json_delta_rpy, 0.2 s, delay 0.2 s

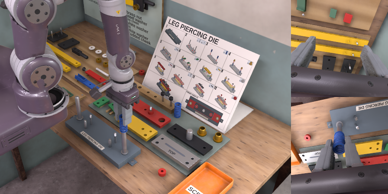R 279 -247 165, -1 0 -100, 0 100 0, 24. L 399 503 162, 0 0 -100, 0 100 0, 94. Base. Camera -303 -929 934, 56 56 -61, 71 -71 0

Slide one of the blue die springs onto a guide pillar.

{"right": {"position": {"x": 0.7, "y": 0.3, "z": -27.0}, "grip": 0.01}}
